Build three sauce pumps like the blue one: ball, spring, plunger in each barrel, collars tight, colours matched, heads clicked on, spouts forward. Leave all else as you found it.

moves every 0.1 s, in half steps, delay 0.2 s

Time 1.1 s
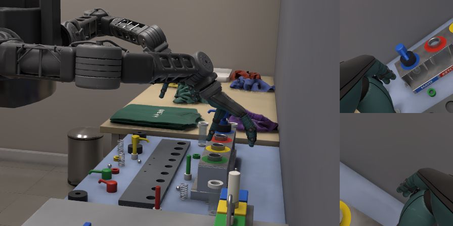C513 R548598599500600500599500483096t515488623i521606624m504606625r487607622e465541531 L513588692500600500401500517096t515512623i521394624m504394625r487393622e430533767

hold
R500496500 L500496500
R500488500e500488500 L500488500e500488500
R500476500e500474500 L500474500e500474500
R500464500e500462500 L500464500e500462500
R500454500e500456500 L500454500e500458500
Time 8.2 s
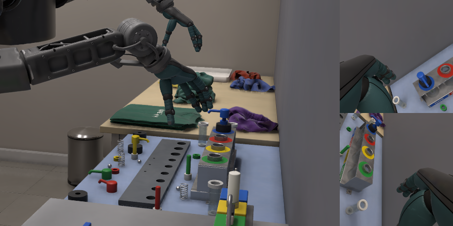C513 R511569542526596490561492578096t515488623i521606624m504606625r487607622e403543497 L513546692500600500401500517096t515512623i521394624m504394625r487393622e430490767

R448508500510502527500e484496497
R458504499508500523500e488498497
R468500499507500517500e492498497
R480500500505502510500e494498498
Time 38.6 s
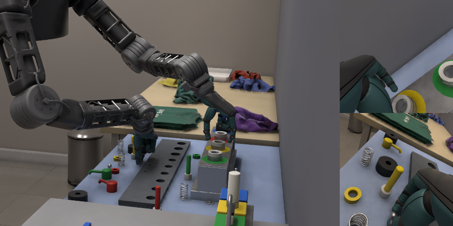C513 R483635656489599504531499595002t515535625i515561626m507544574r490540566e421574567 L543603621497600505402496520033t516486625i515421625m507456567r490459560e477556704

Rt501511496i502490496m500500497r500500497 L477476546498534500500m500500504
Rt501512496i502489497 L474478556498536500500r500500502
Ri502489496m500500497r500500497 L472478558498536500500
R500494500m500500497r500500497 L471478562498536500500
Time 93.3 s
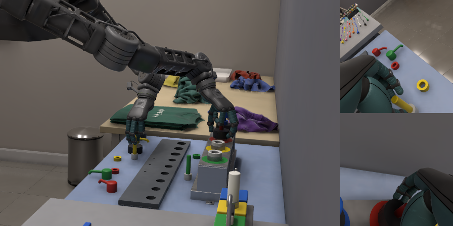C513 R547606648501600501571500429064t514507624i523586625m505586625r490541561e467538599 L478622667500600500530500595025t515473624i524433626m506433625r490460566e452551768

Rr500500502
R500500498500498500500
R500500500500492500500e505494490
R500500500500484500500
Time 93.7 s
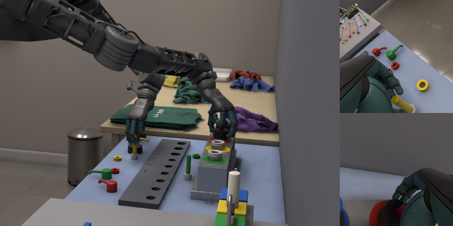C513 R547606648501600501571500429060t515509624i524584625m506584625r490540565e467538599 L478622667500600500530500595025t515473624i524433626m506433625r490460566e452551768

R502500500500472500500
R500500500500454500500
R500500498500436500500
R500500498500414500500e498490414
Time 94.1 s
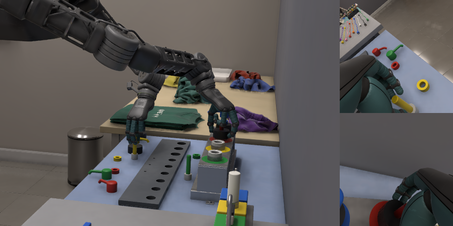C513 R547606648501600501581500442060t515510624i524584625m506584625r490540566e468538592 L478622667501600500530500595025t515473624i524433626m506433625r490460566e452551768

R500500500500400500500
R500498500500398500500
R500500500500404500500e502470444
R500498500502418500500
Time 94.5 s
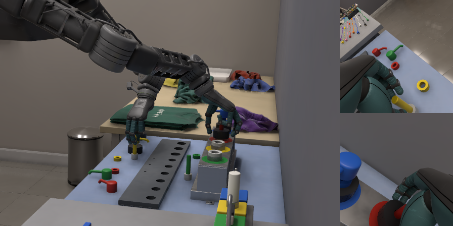C513 R547606648501600500600499493060t515510624i524584625m506584625r490540566e467536578 L478622667501600500530500595025t515473624i524433626m506433625r490460566e452551768

R502498498502432502500e507470482
R500500500502436502500
R502500500500438500500
R502500500500440500500
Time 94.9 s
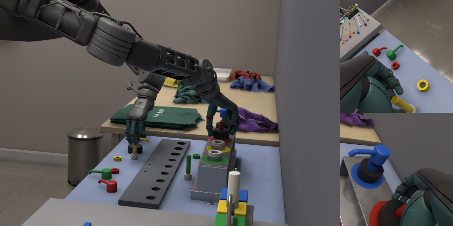C513 R547606648500600500585500552060t515510624i524584625m506584625r490540566e468531570 L478622667501600500530500595025t515473624i524433626m506433625r490460566e452551768

R500498502500442500500
R500500502500440500500
R500500500500436500500
R500500500500432500500
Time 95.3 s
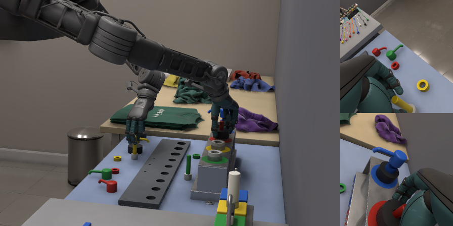C513 R547606648500600500550500586060t515510624i524584625m506584625r490540566e468532575 L478622667501600500530500595025t515473624i524433626m506433625r490460566e452551768

R500500502500434498500
R500500502500450498500
R502500500500468500500
R500500498500476500500
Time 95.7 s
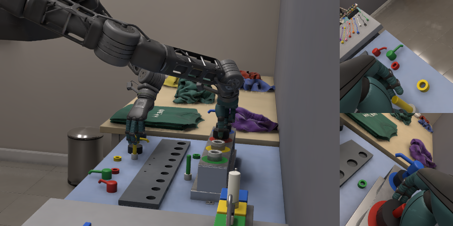C513 R547606648500600500511500599060t515510624i524584625m506584625r490540566e470533587 L478622667501600500530500595025t515473624i524433626m506433625r490460566e452551768

R498500500e503478572
R498502500498494500500
hold
R502500496
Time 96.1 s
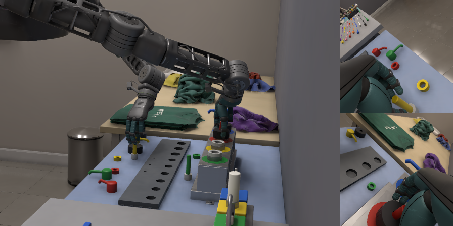C513 R547606648500600502492498600060t515510624i524584625m506584625r490540566e471528604 L478622667501600500530500595025t515473624i524433626m506433625r490460566e452551768

hold
hold
Rt500506500i500495500m500496500
Rm500495500
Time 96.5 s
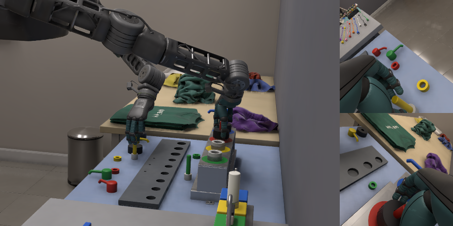C513 R547606648501600501491499600060t515510624i524584625m506584625r490540566e471528606 L478622667500600500530500595025t515473624i524433626m506433625r490460566e452551768

Rt500505500i500495500m500495500
Rt500504500i500495500m500495500
Rt500499500i500495500m500495500
Ri500495500m500495500
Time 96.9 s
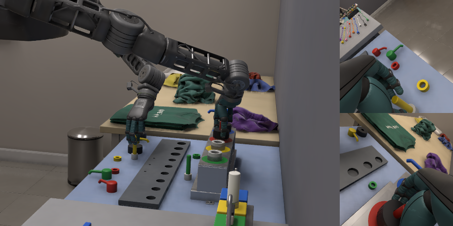C513 R547606648501600500491500600049t515514624i524578625m506579625r490540566e471528606 L478622667500600500530500595025t515473624i524433626m506433625r490460566e452551768

Rt500506500i500498500m500498500
Rt501525496i499491499m500492498r500500498
Rt503541488i498483496m499484494r500500497
Rt504544484i498478494m499480492r500500497
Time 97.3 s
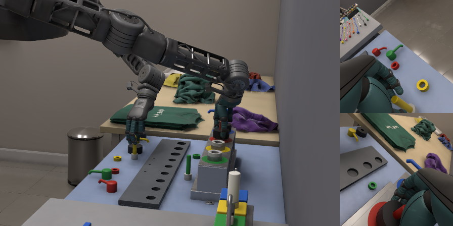C513 R547606648501600501491500600046t515515624i524575625m506575625r490540566e471528606 L478622667500600500530500595025t515473624i524433626m506433625r490460566e452551768

Rt505545483i497476493m499477491r500500497
Rr500500497
R500500502m500478492r500500497
Rr500500497
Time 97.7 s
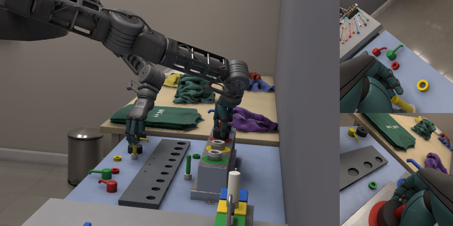C513 R547606647500600500491500600042t515518624i524575625m505574625r490540561e471528606 L478622667500600500530500595025t515473624i524433626m506433625r490460566e452551768

hold
R502500502500504500500r500501498e502508472
R502500502500510500500e504516438
R502500500500518500500e500520416
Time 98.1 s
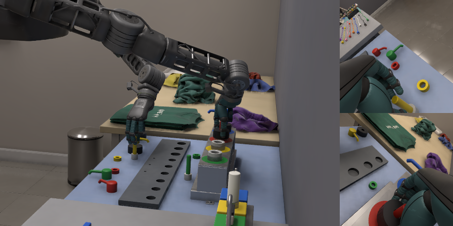C513 R547606648500600500492500600042t515518624i523575625m505574625r490540558e471528606 L478622667500600500530500595025t515473624i524433626m506433625r490460566e452551768

R502500500502530500500r500501499
R502500500502546500500
R502500500500562500500
R500500500500564498500t502545482r500501499
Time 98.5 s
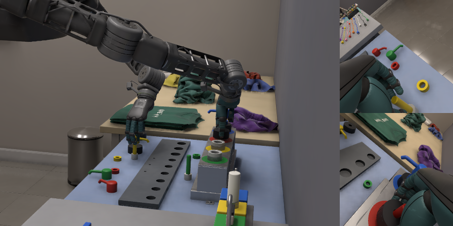C513 R547606648500600500509500600042t516518624i523575625m505574625r490542557e471531590 L478622667500600500530500595025t515473624i524433626m506433625r490460566e452551768

R500500500502562498500e496480442
R500500500502560500500
R500500500502558500500e500486474
R500500502502560500500e493506481
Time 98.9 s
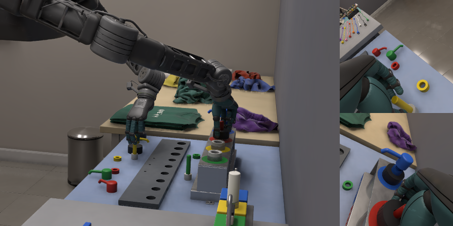C513 R547606648501600500556500583042t515518624i524575625m505574625r490543556e469529572 L478622667500600500530500595025t515473624i524433626m506433625r490460566e452551768

R500500502502562500500
R502502500502562500500
R502502500500570500500
R502500500500582500500t506544483
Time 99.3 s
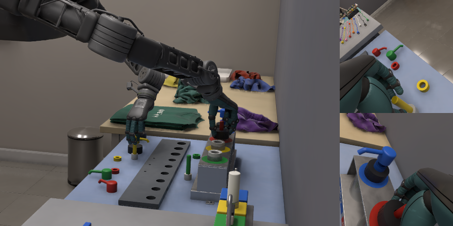C513 R547606648500600501583499556042t513518624i524575625m505575625r490543556e468529570 L478622667500600500530500595025t515473624i524433626m506433625r490460566e452551768

R502500500500590500500
R502500500500598500500e503520564
R502502500500602500500
R502500500500604500500
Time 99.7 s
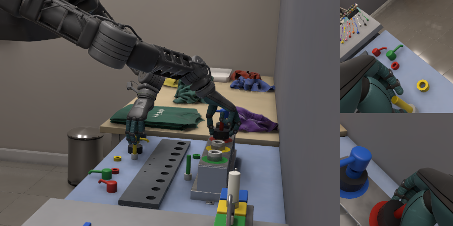C513 R547606648500600501599500489042t514518624i524575625m505575625r490543556e468535579 L478622667500600500530500595025t515473624i524433626m506433625r490460566e452551768

R500500500498588500500e499504594
R500500500498562500500
R500500500500534500500
R500500500500514500500
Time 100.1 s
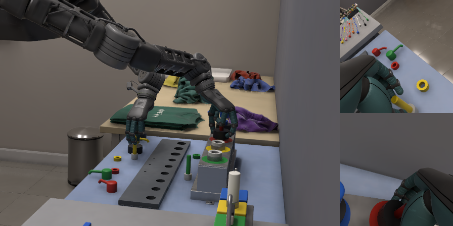C513 R547606648501600501577500437042t513518624i524575625m505575625r490543556e469537593 L478622667500600500530500595025t515473624i524433626m506433625r490460566e452551768

Rt507544483
hold
Rt507543484i498477494m500479492
Rt502522495i499489498m500489497
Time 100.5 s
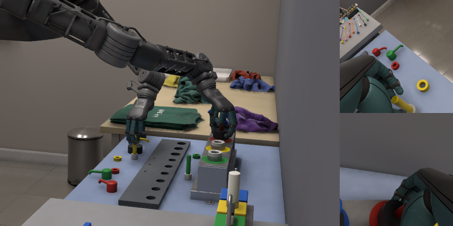C513 R547606648501600501571500429042t514518624i524575625m505575625r490543556e468536599 L478622667500600500530500595025t515473624i524433626m506433625r490460566e452551768

Rt499500500i499500500m500500501
Rt499498500i499502500m500502500
Rt499496500i500504500m500504500
Rt500490499i500511500m500511499r500499503
Rt501492500i500510500m501511500r500498506
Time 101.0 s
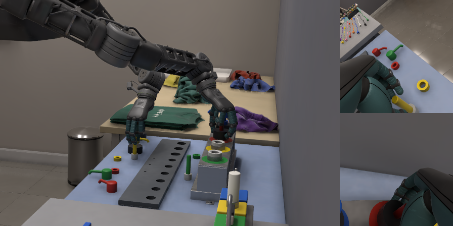C513 R547606648501600501571500429047t514515624i523577625m505577626r490543556e468536599 L478622667500600500530500595025t515473624i524433626m506433625r490460566e452551768

Rt501497500i500503500m501504500r500497507
Rt501501500m501498500r500499506
Rt500502500r500500504
Rt500502500
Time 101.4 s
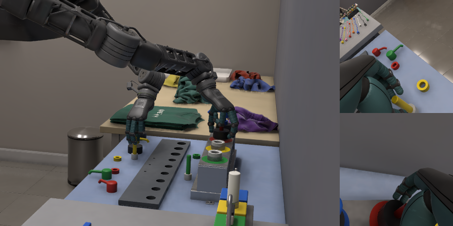C513 R547606648501600501571500429062t515508624i524585625m506585625r490540563e468536599 L478622667500600500530500595025t515473624i524433626m506433625r490460566e452551768

hold
R500500500500496500500r500500501
R500500500500490500500
R500500498500482500500
R500500498500468500500
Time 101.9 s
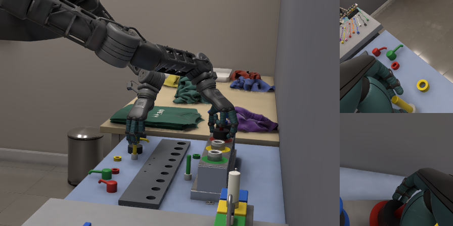C513 R547606648501600501571500430060t515509624i524584625m507584625r490540565e468536599 L478622667500600500530500595025t515473624i524433626m506433625r490460566e452551768

R500500500500448500500
R500500500500428500500e502490422
R500500500500408500500
R500500500500398502500
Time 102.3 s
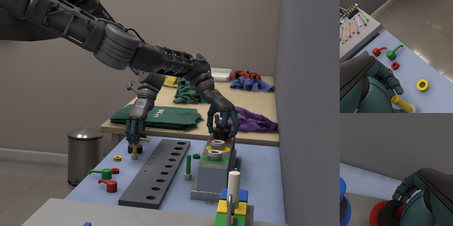C513 R547606648501600501586500449060t515510624i524584625m507584625r490540566e468537590 L478622667501600500530500595025t515473624i524433626m506433625r490460566e452551768

R498500500500398502500e495476429
R500500500502408500500e504464450
R502498500502424500500
R502498500502436500500
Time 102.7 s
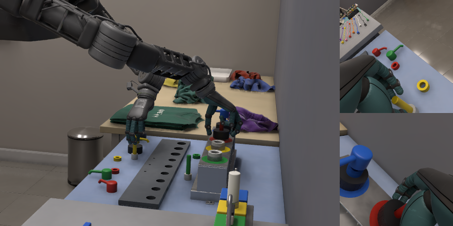C513 R547606648500600500597500526060t515510624i524584625m507584625r490540566e468531572 L478622667500600500530500595025t515473624i524433626m506433625r490460566e452551768

R500498502502440500500
R502500498500442500500
R502500498500442500500
R500500502500442500500
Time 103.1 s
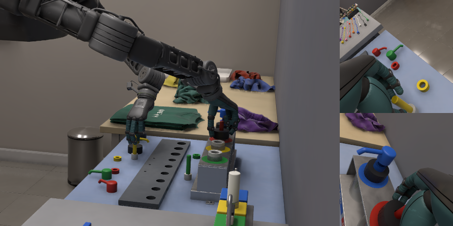C513 R547606648500600500577500563060t515510624i524584625m507584625r490540566e469528570 L478622667500600500530500595025t515473624i524433626m506433625r490460566e452551768

R500500502500440500500
R500500500500436500500
R500500500500432500500
R500502502500436500500e513488593
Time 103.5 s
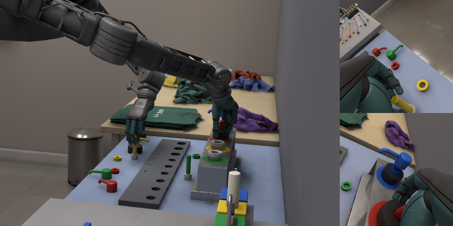C513 R547606648500600500539500592060t515510624i524584625m507584625r490540566e469533578 L478622667500600500530500595025t515473624i524433626m506433625r490460566e452551768

R500500502500452498500
R504498498500466498500
R498500496500476500500e501478596
R496500502
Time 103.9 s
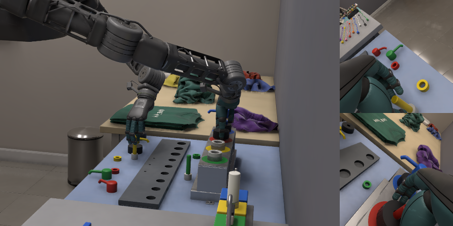C513 R547606648500600501503499600060t515510624i524584625m507584625r490540566e471531592 L478622667501600500530500595025t515473624i524433626m506433625r490460566e452551768

hold
R500502496498500500500
R500500498
hold
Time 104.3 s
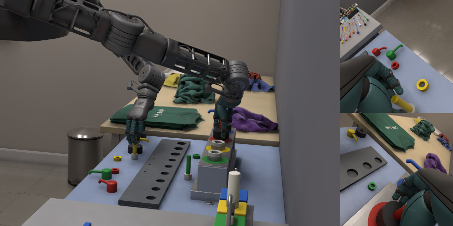C513 R547606648500600501492499600060t515510624i524584625m507584625r490540566e471529604 L478622667501600500530500595025t515473624i524433626m506433625r490460566e452551768

hold
Rt500504500i500497500m500496500
Rt500505500i500495500m500495500
Rt500505500i500495500m500495500
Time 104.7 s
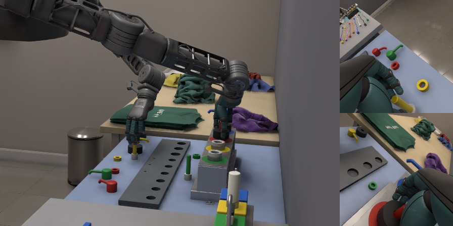C513 R547606648500600501492499600060t515510624i524584625m507584625r490540566e471529604 L478622667500600500530500595025t515473624i524433626m506433625r490460566e452551768

Rt500504500i500495500m500495500
Rt500499500i500495500m500495500
Rt500499500i500495500m500495500
Ri500495500m500500499
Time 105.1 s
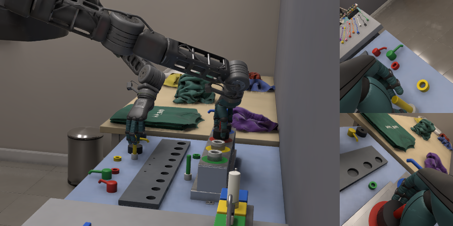C513 R547606648500600501492499600049t515514624i524578626m506578625r490540566e471529604 L478622667500600500530500595025t515473624i524433626m506433625r490460566e452551768

Rt500506500i500498500m500498499
Rt502524496i499491498m499490497r500500498
Rt503539489i498482495m499481494r500500497
Rt504544484i498478493m499478492r500500497
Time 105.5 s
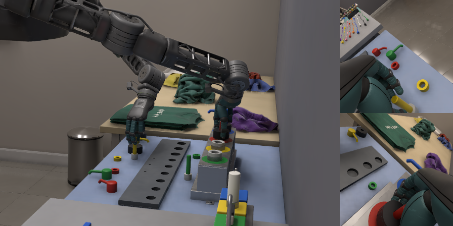C513 R547606648500600501492499600047t515514624i524575626m506576625r490540566e471529604 L478622667500600500530500595025t515473624i524433626m506433625r490460566e452551768

Rt504542485r500500497
Rt505544484i497476493m500477492r500500497
Rr500500497
Rr500500497
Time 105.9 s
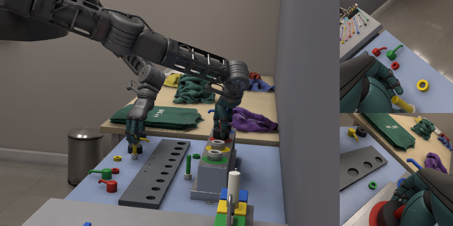C513 R547606648500600501492499600042t515517624i524574625m505574625r490541562e471529604 L478622667500600500530500595025t515473624i524433626m506433625r490460566e452551768

R500500500500502500500
R500502500500508500500t504544483r500501497
R502502500500518500500
R502502498500528500500
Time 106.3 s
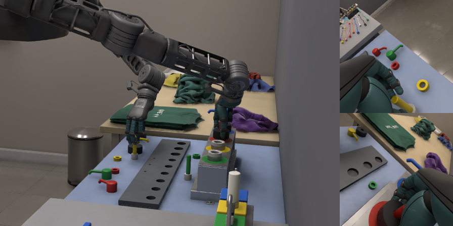C513 R547606648500600500492500600042t515517624i524573625m506574625r490541559e471529603 L478622667500600500530500595025t515473624i524433626m506433625r490460566e452551768

R502502498500544500500r500501499
R500502498500560500500
R500504498500566500500
R500504498502562500500e498478442
